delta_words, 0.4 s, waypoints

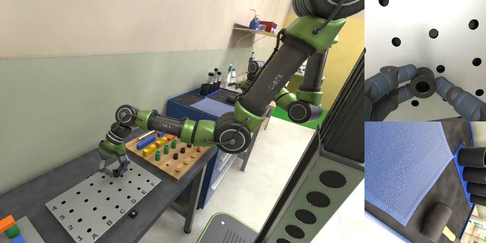R 383 345 1097, -33 67 67, -29 -74 60, 126, tips 0 -75 146, 12 74 147, -12 74 147. L -199 513 499, 3 100 2, -79 3 -61, 16, tips 0 16 145, 12 -17 147, -12 -17 147. Base. Camera 1439, 5 47 88, 99 -11 0

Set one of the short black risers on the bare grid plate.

R right 0t500500500i500500500m500500500 L left 19 near 13 ccw 3 close 15t500489496i500508497m500509497 B500500500
